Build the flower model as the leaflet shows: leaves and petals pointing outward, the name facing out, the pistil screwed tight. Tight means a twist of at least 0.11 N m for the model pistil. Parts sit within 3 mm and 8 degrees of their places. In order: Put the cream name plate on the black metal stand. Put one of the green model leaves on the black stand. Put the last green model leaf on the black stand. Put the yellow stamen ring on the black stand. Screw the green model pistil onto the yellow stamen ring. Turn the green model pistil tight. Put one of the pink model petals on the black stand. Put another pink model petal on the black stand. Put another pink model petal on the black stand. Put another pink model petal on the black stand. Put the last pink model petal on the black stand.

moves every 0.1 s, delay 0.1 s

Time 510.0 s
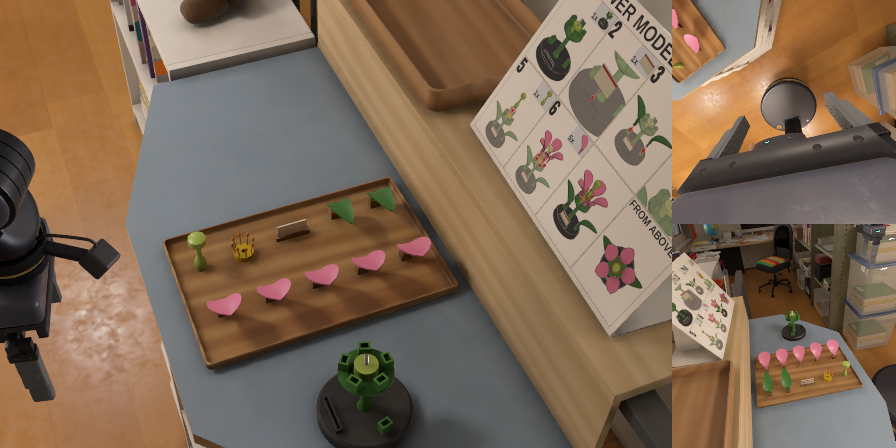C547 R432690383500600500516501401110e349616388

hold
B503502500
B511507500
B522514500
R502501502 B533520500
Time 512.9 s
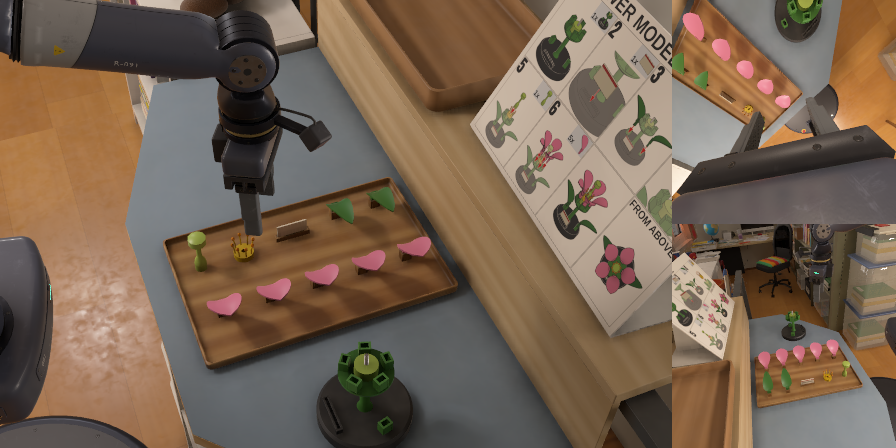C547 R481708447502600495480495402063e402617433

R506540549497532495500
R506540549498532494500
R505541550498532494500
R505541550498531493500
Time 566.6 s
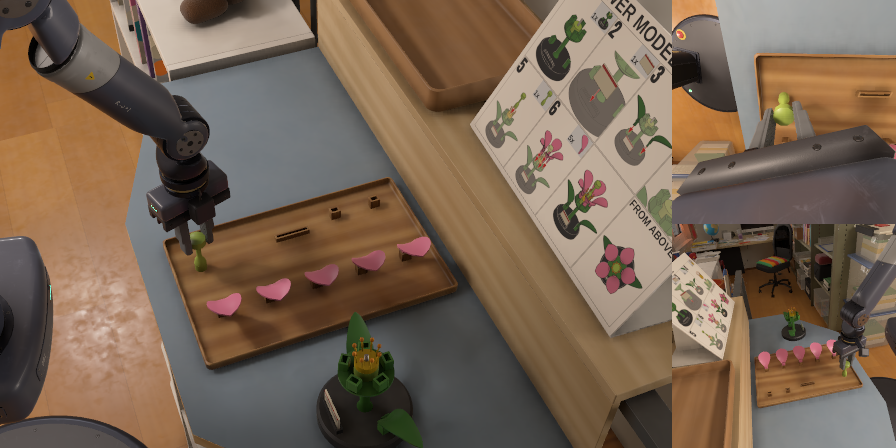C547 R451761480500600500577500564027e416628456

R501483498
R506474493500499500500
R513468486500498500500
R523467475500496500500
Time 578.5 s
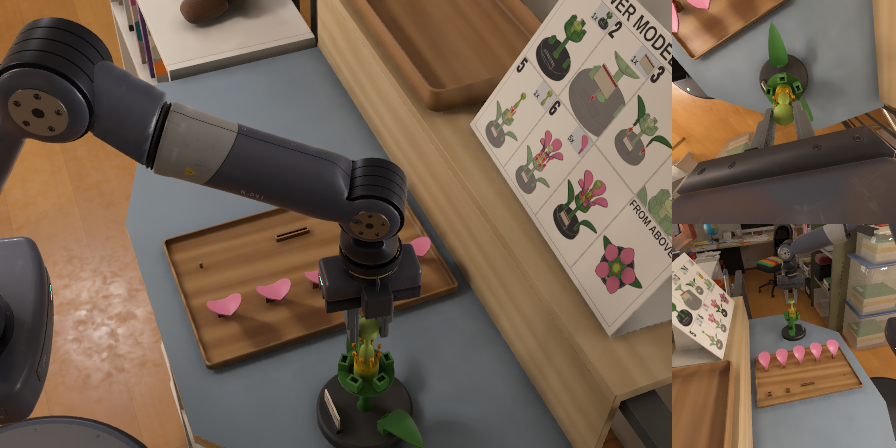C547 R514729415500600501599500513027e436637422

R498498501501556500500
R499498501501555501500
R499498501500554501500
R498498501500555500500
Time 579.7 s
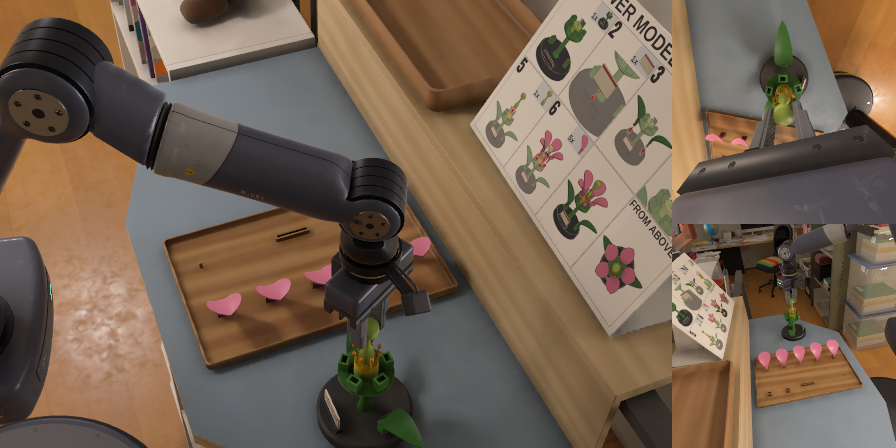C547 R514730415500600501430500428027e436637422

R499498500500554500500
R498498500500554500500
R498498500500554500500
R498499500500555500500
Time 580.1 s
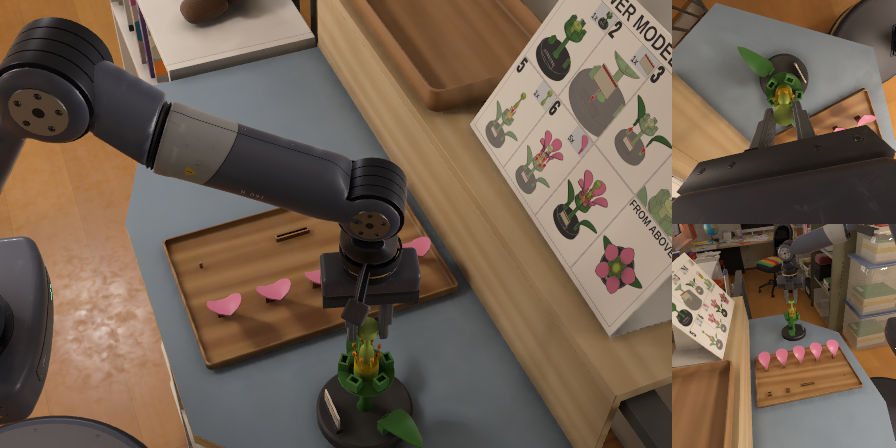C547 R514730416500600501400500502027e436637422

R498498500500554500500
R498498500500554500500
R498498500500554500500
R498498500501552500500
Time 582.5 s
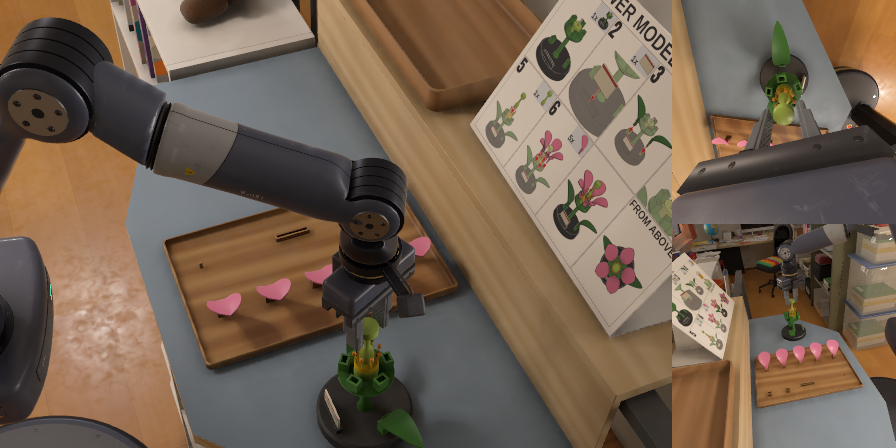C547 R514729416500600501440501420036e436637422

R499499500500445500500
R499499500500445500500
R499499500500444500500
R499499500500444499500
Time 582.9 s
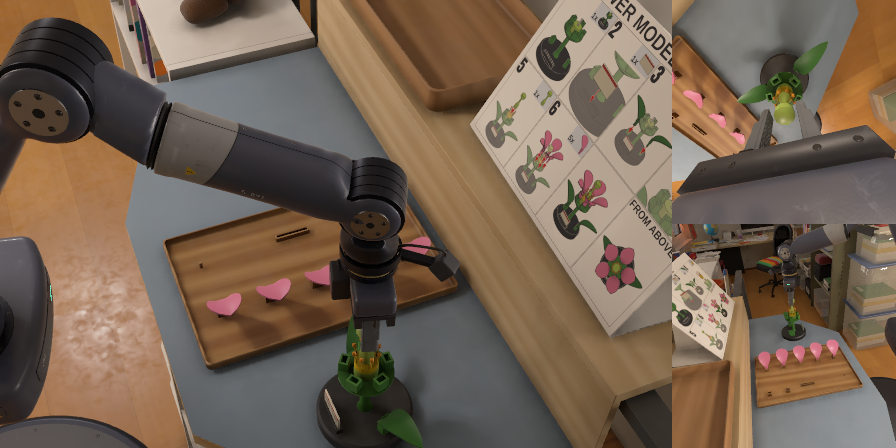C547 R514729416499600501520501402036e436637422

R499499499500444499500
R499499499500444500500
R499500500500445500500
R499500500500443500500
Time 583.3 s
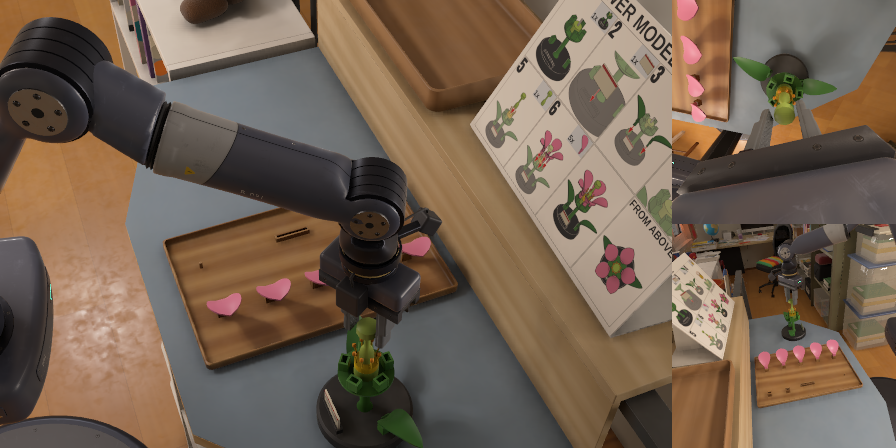C547 R514729416499600501587501451036e436637422

R499499500500444500500
R499499500500447500500
R499499500500456499500
R499499500500468499487
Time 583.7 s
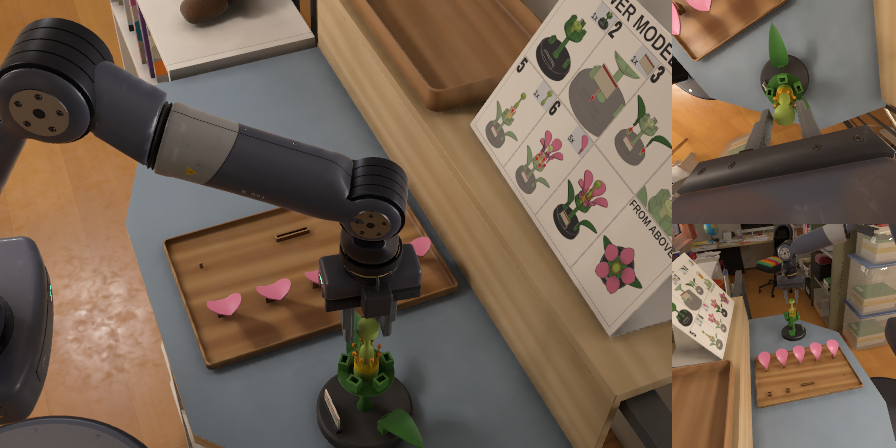C547 R514729416499600501596501529036e437637422

R499499499500483500500
R499499499500494500500
hold
R499499500
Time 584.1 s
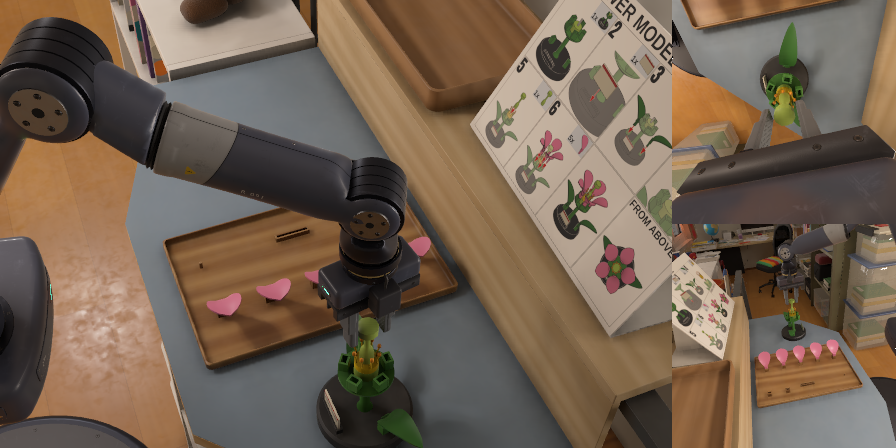C547 R514729416500600501587500550033e436637422

hold
hold
hold
R499500500500512500500
R499500500500526500500
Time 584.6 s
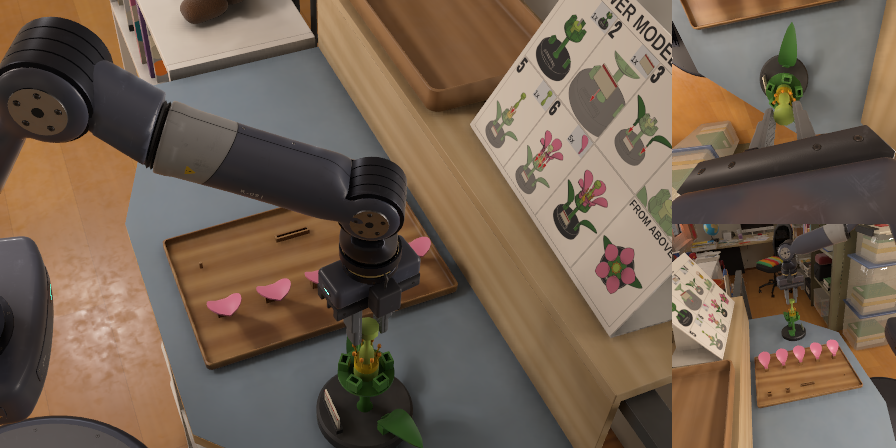C547 R514729416500600501588500548027e436637422

R499500500500540500500
R499500500500551500500
R499500500500556500500
R498500500500556500500
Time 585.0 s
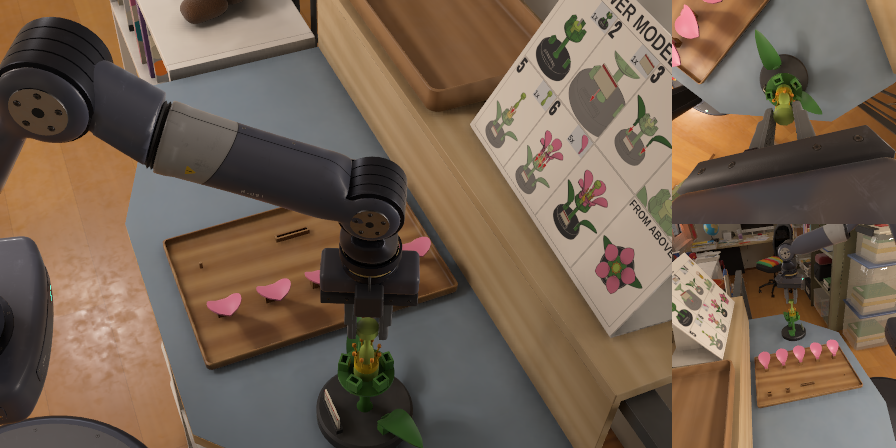C547 R514729416500600501599500485027e436637423

R498500500500556500500
R498500500501556500500
R498500500501556500500
R498500500500557501500
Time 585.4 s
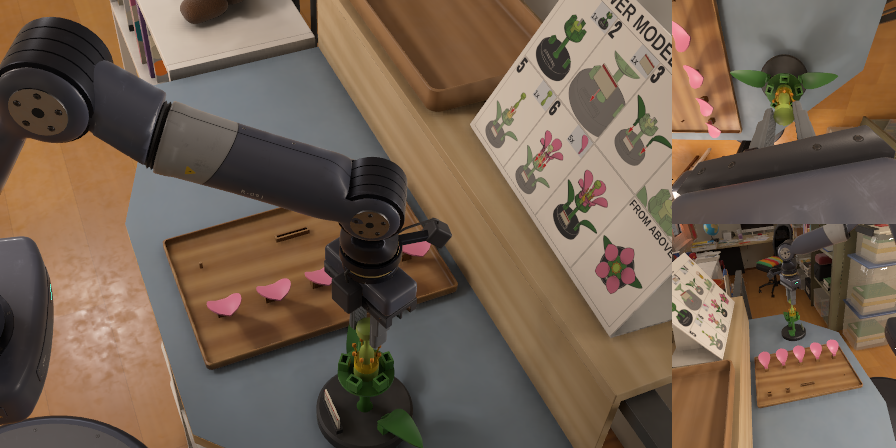C547 R514729416500600501555500416027e436637422

R498500500500556501500
R498500500501556500500
R498500500501556500500
R498500501501556500500
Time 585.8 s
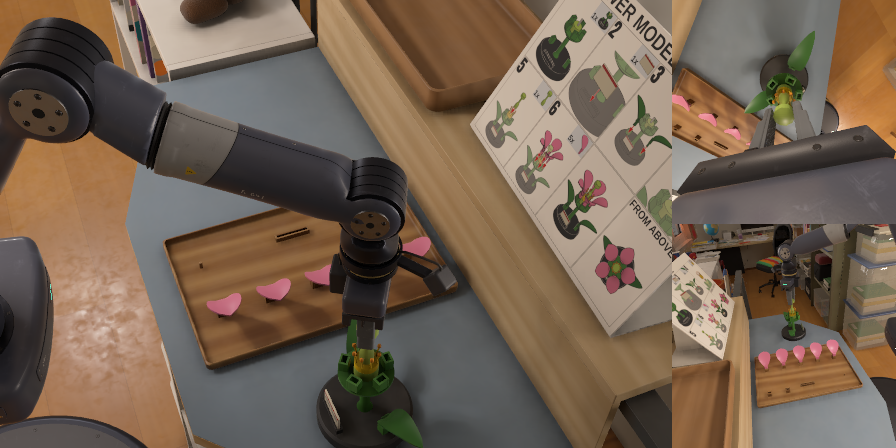C547 R514729415500600501473501404027e436637422

R498500501501556500500
R498500501501557500500
R498500501501556500500
R498500501501556500500
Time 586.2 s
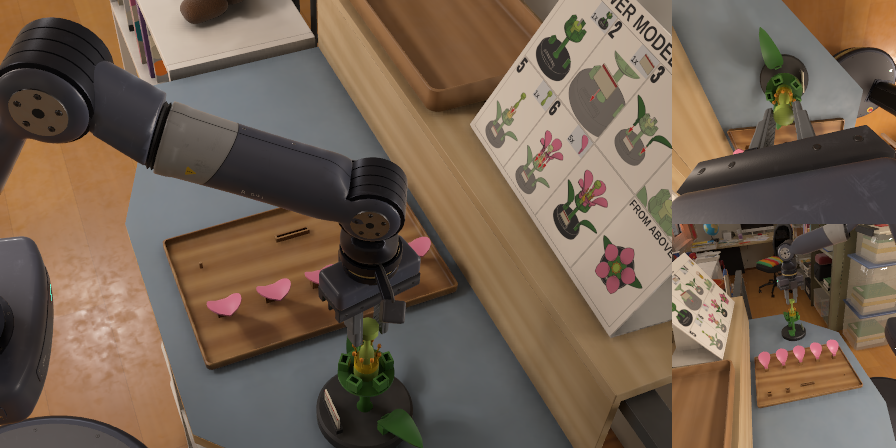C547 R514729415500600500410500456027e436637422

R498500501501557500500
R498500501501556500500
R498500501500557500500
R499500501500557500500
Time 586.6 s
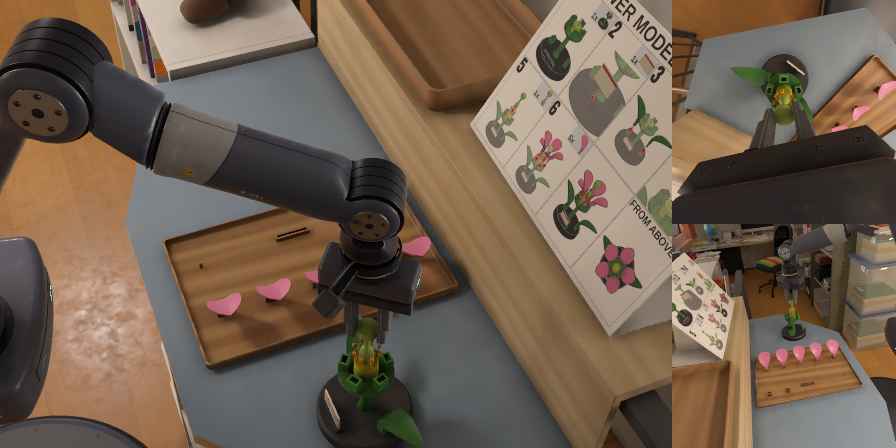C547 R514729415500600501408500538027e436637422

R499500501501557500500
R499500501500555500500
R499500501500545500500
R499500501501531500510
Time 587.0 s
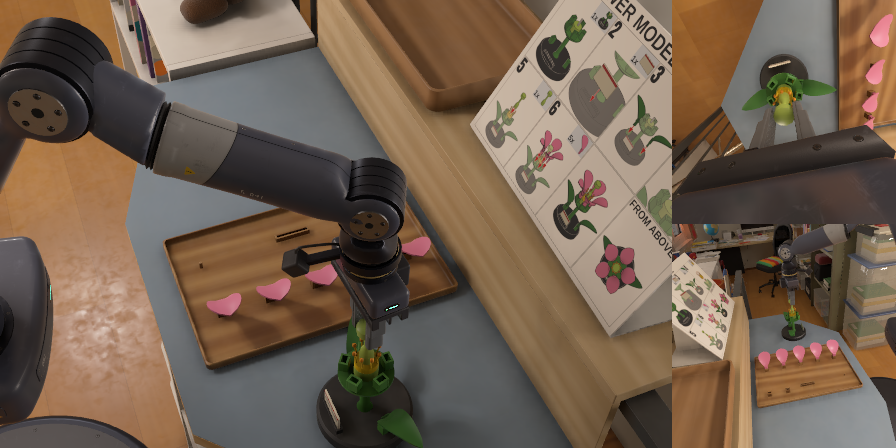C547 R514729415500600501464499593027e436637422

R499500501501518500509
hold
R499499499
R499499499500498500500
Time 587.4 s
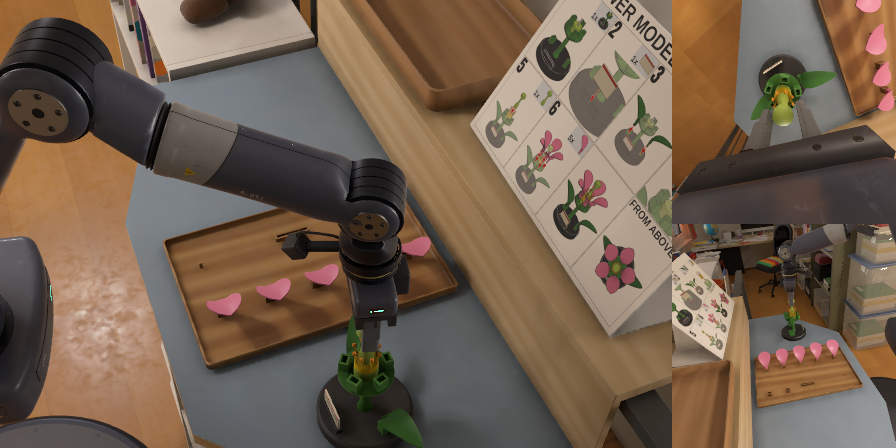C547 R514730416500600501486499599036e436637422

R499499499500488500500
R499499500500475500500
R499499500500461500500
R499499500500450499500
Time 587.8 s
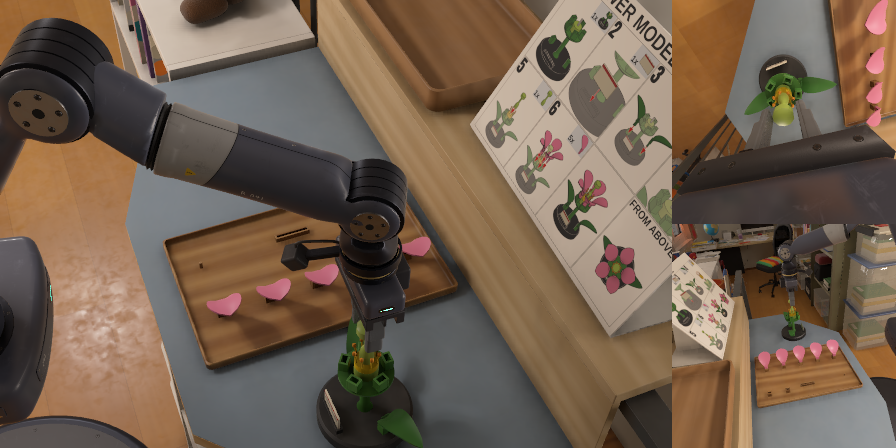C547 R514730416499600501461499592036e436637422

R499499500500445499500
R499499500500445500500
R499499500500443500500
R499500499500443500500
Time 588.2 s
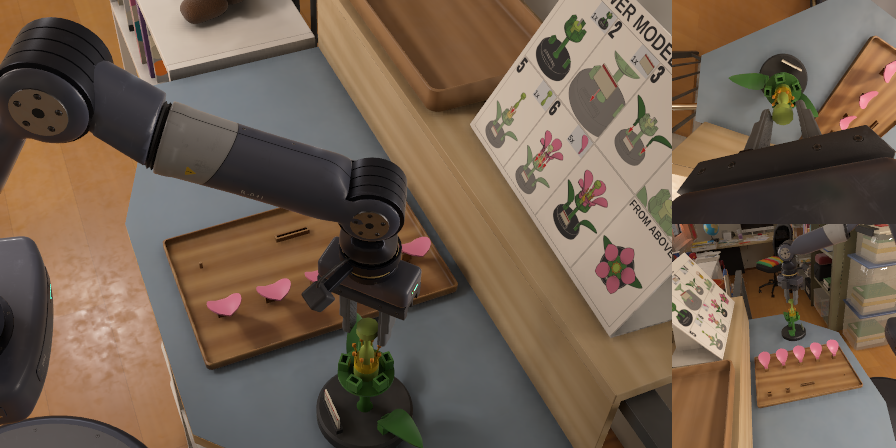C547 R514730416499600501406499535036e436637422

R499499499500444499500
R499499500500444499500
R499499500500444500500
R499500500500444500500
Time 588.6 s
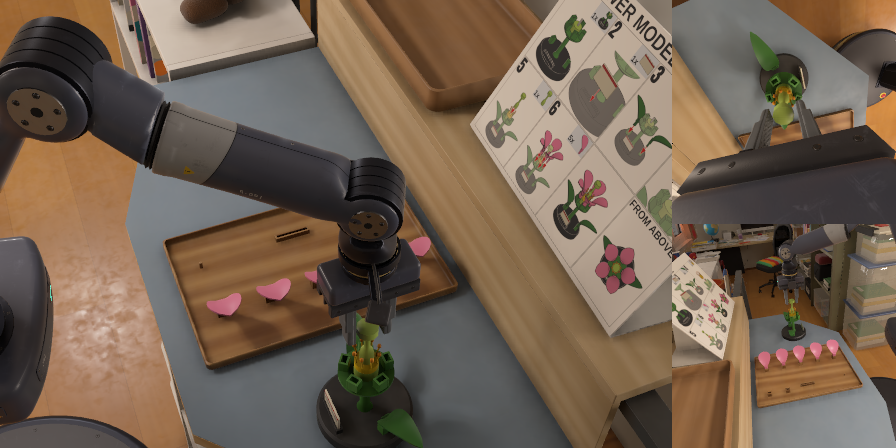C547 R514729416500600501412500452036e436637422

R499500500500444500500
R499499499500444500500
R499499500500444500500
R499499500500444500500
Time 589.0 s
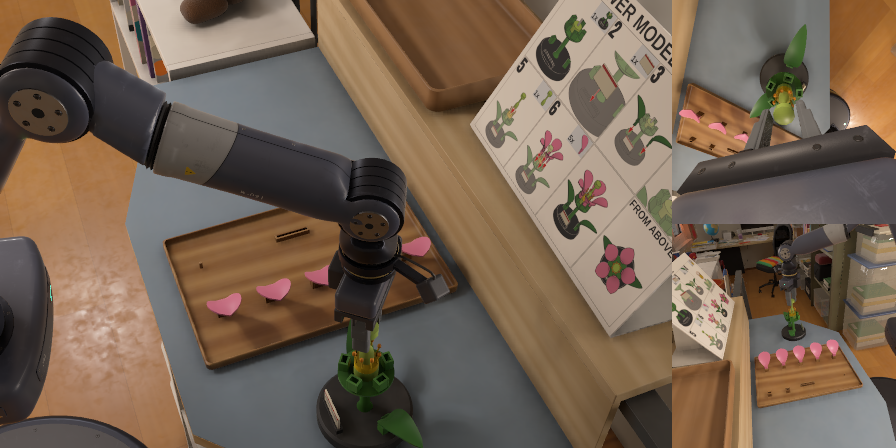C547 R514730416500600501478501403036e436637422

R499499500500444500500
R499499499500445500500
R499499499500444499500
R499499500500443499500
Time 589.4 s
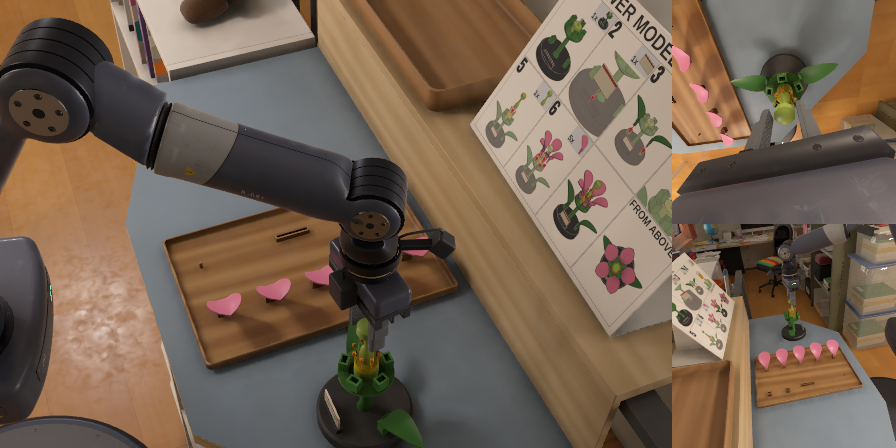C547 R514730416499600501558501418036e436637422

R499499500500444500500
R499500500500443500500
R499500500500444500500
R499499500500447500500
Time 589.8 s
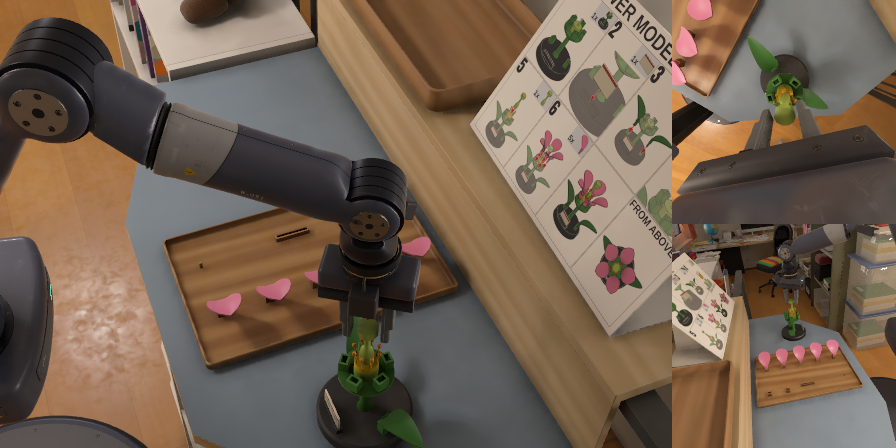C547 R514730416500600501599500489036e436637422

R499499500500455500500
R499499499500468499487
R499499499500483499500
R499499500500495500500
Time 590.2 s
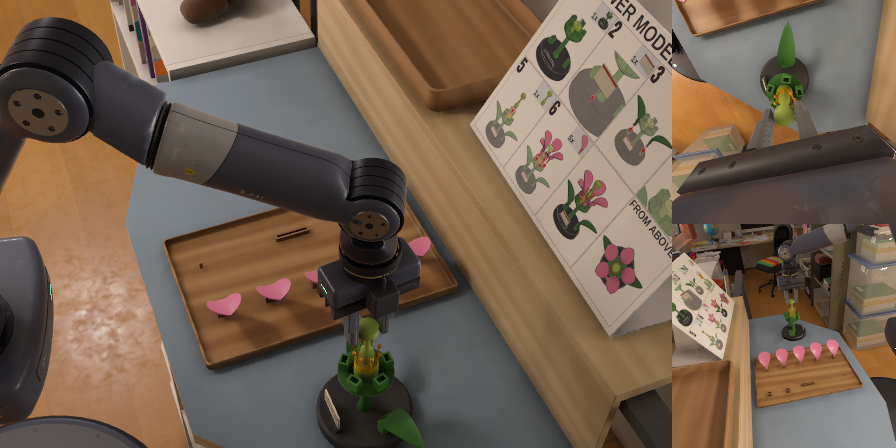C547 R514730416500600501588500547028e436637422

hold
hold
hold
R499499500500512500500
R499499500500525500500
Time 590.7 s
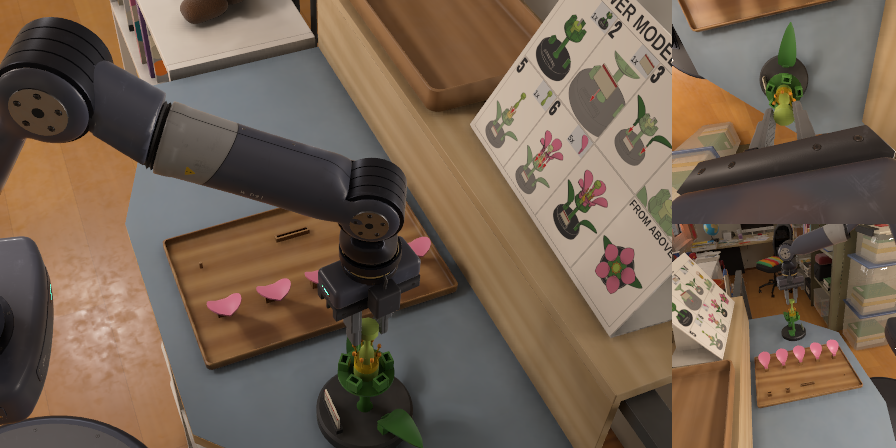C547 R514730416500600501589500546027e436637422

R499499500500539500500
R499499500500550500500
R499499500500556501500
R498499500500556501500
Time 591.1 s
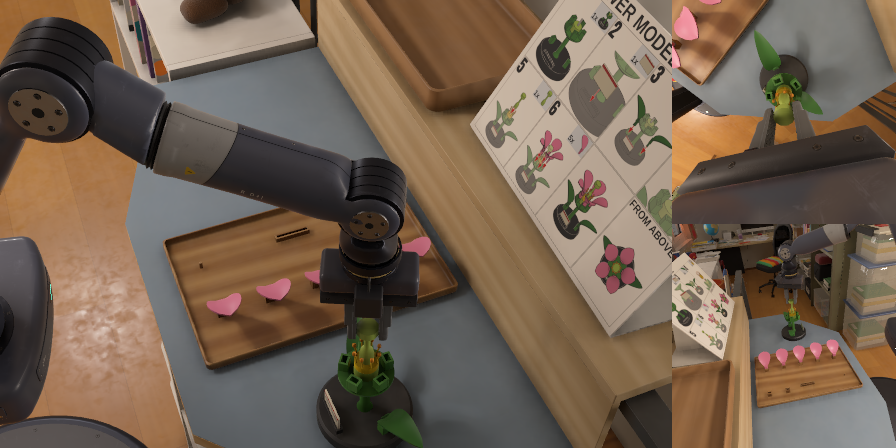C547 R514730416500600501599500485027e436637423

R498499500500557500500
R498499500500557500500
R498499500501557501500
R498499500501555501500
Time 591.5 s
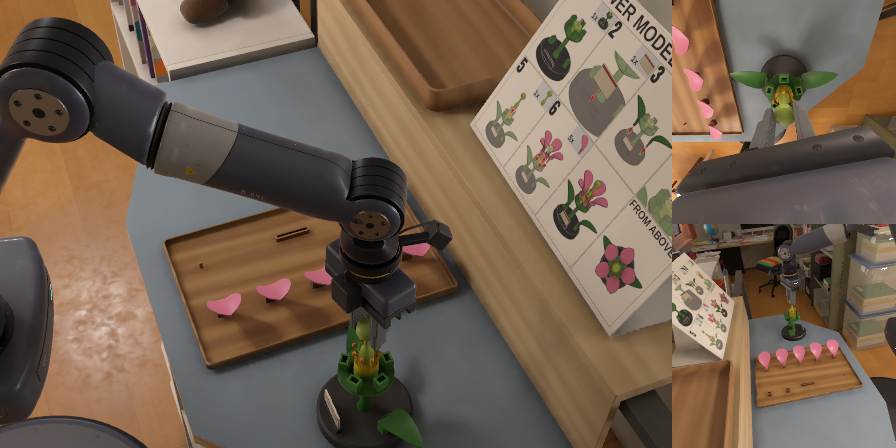C547 R514730416500600501554500416027e436637423

R498499500500556500500
R498499500500556500500
R498499500501557500500
R498499501501557500500
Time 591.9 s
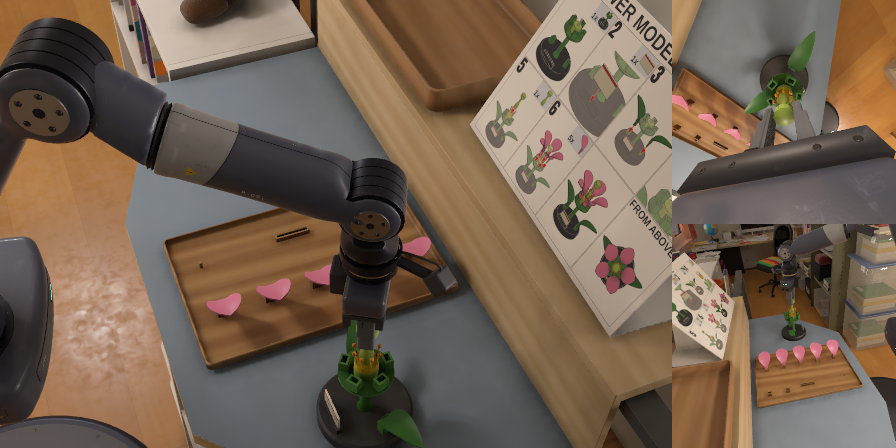C547 R514730415500600501473501404027e436637422

R498499501501556501500
R498499501501557500500
R498499501500557500500
R498499501500556500500
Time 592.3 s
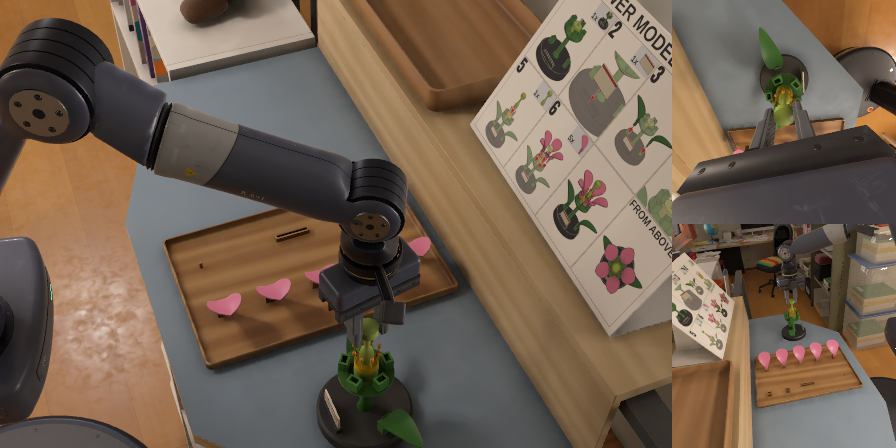C547 R514730415500600501410500457027e436637422

R498499501501555500500
R498499501501556500500
R499499501500556500500
R499499501500556500500
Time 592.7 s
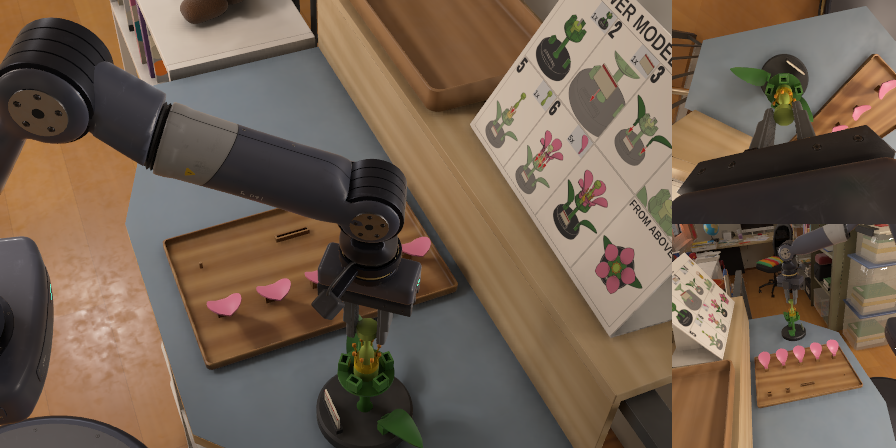C547 R514730415500600501408500538027e436637422

R499499501500557500500
R499499501500554500500
R499499501501544500500
R499499501501533500510
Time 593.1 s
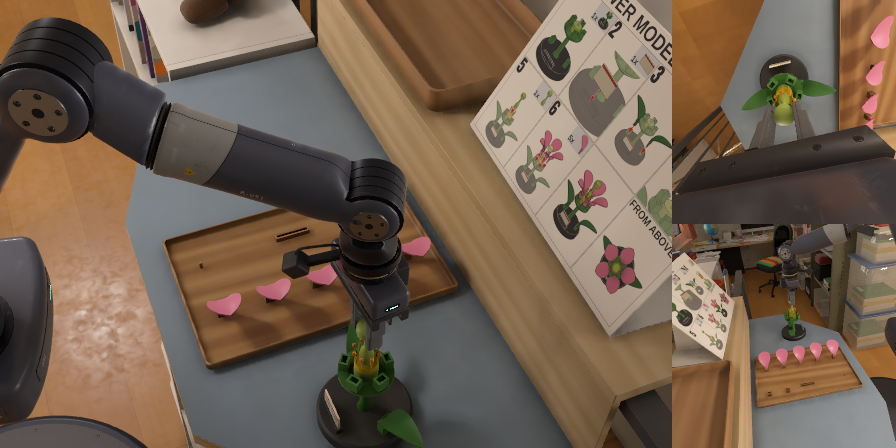C547 R514730415500600501464499593027e436637422

R499499501500518500509
hold
hold
R499500499501498500500
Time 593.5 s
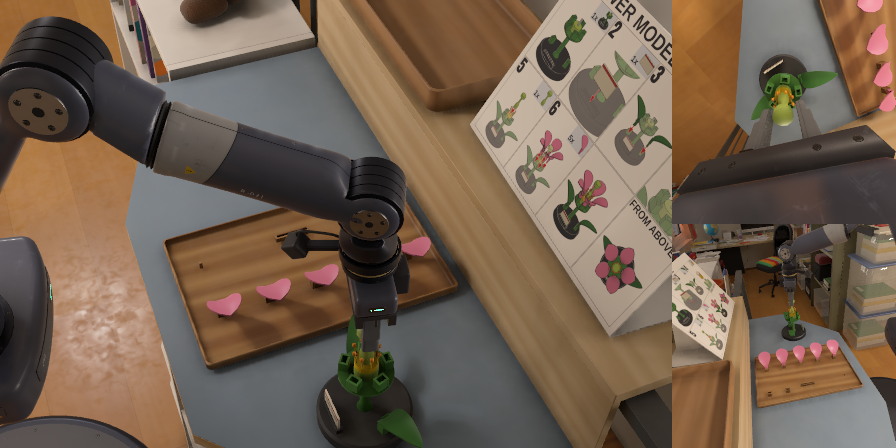C547 R514730416500600500486500599036e436637423

R499500499501488500500
R499499500500475500500
R499499500500461500500
R499499500500450500500
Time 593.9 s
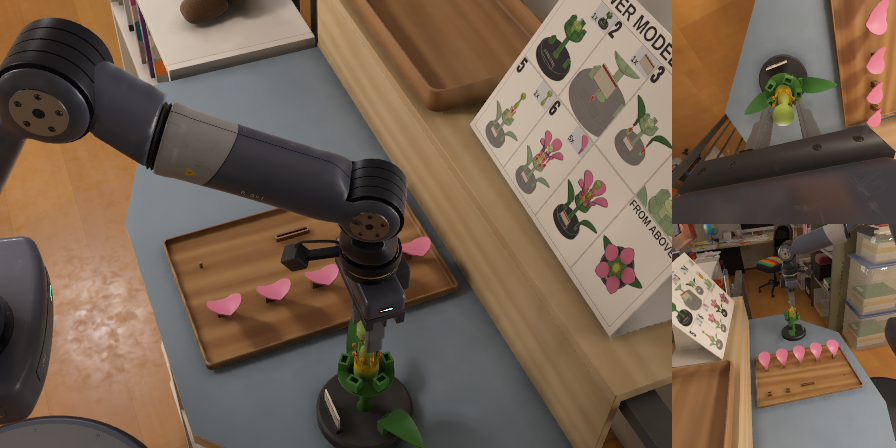C547 R514730416500600501461499592036e436637422

R499499499500444499500
R499499500500442499500
R499499500500442500500
R499500500500444500500
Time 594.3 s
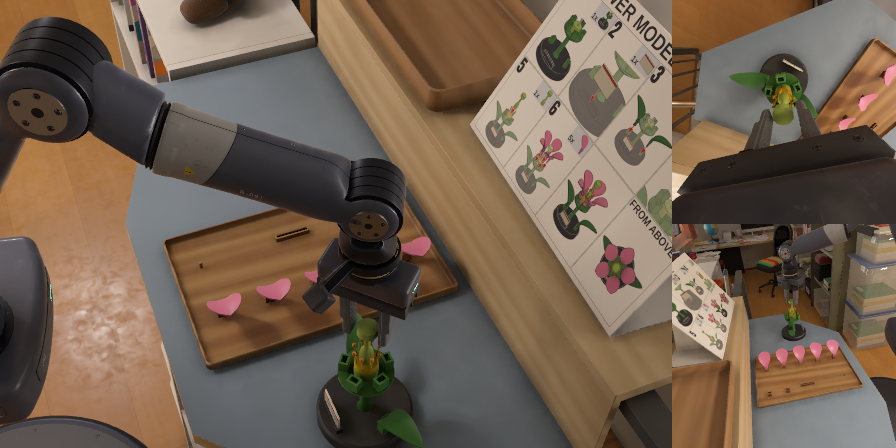C547 R514730416500600501405500532036e436637422

R499500499500444500500
R499499499500444500500
R499499500500444500500
R499499500500444500500
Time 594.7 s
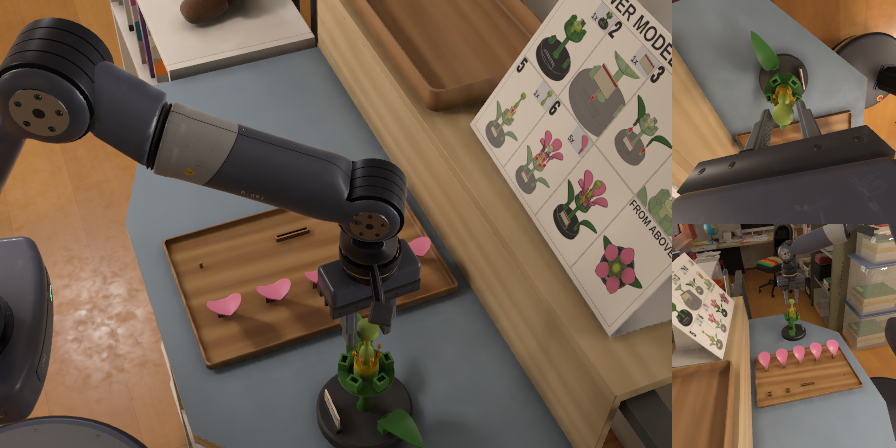C547 R514730416500600501413500450036e436637422

R499499500500443500500
R499499500501442500500
R499499500501442500500
R499500499500444499500
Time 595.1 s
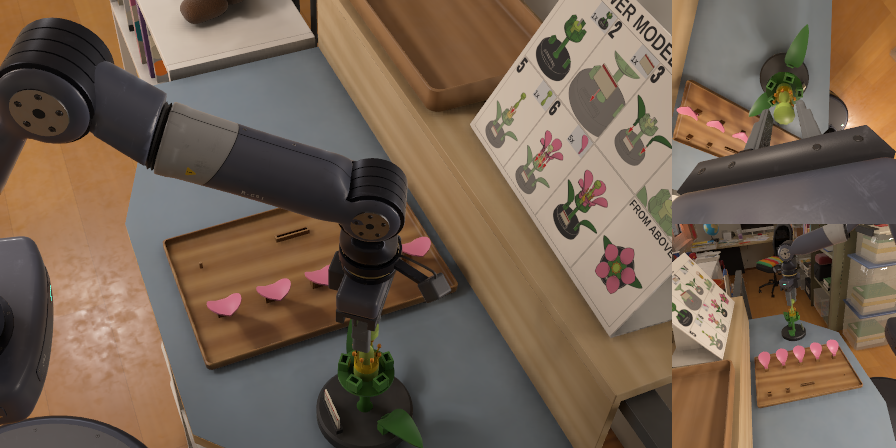C547 R514730416499600501480501402036e437637422

R499500499500442499500
R499499500500442500500
R499499500500444500500
R499499500500443499500
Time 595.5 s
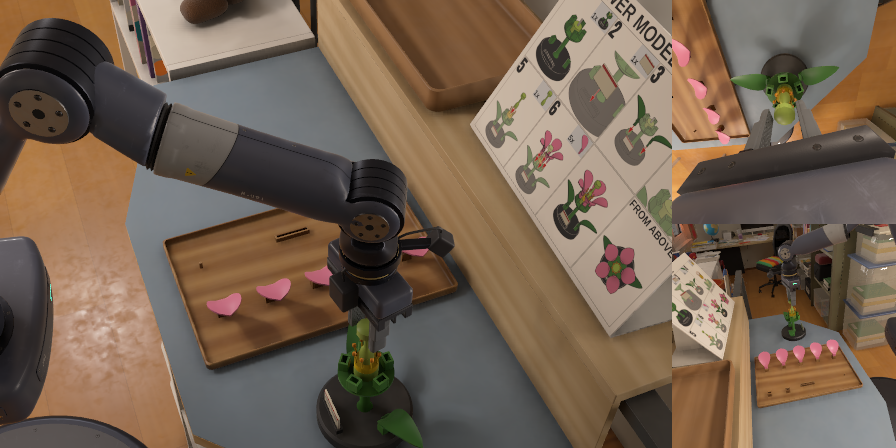C547 R514730416499600501561501421036e437637422

R499499500500443499500
R499499500500444500500
R499499500500443500500
R499499499500445499500
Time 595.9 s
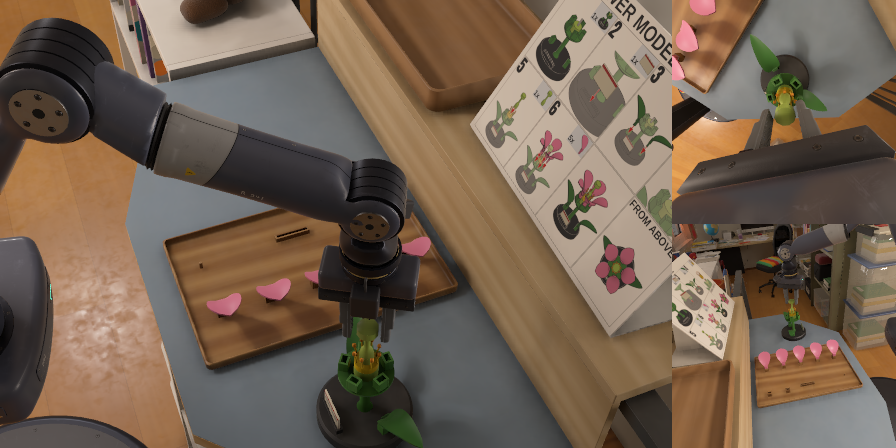C547 R514730416499600501600501495036e436637422

R499499499500455499500
R499500500500469500487
R499500500500483500500
hold
